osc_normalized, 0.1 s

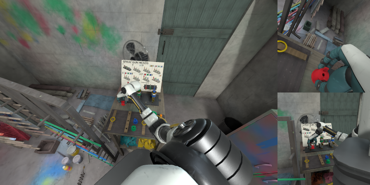R 523 -272 911, 0 -1 -100, 84 54 -1, 23, tips 15 27 124, 24 64 125, 6 66 125, -10 42 56, -22 42 51. Base. Head -40 45. Camera 55 -56 1538, 54 -45 -71, -64 -77 0

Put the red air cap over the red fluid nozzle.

[0.063, -0.060, 0.121, 0.000, 0.000, 0.000, 0.83, 0.000, 0.000, 0.000, 0.000, 0.000, 0.000, 0.000, 0.000, 0.000, 0.000, 0.000, 0.000, 0.000, 0.000, 0.000, 0.000, 0.000, 0.000, 0.000, 0.000]
